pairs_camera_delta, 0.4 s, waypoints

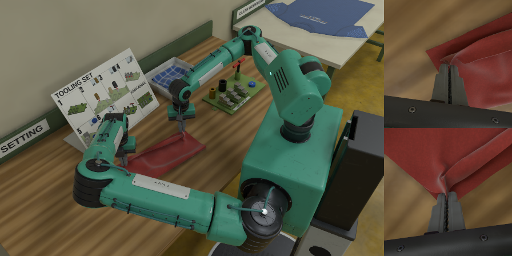R -44 3 1426, 1 72 69, -99 11 -10, 3. L -265 133 1287, 0 72 69, 100 -4 4, 2. Base. Camera 1023, -1 -72 -69

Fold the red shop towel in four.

R: position x=+3 y=+12 z=+6 rotation rx=+0.1 ry=-0.1 rz=+0.2 grip=+3 | L: position x=+3 y=+12 z=+7 rotation rx=+0.2 ry=-0.2 rz=+0.1 grip=-1 | base forward=+0 left=+0 turn_left=+0.0
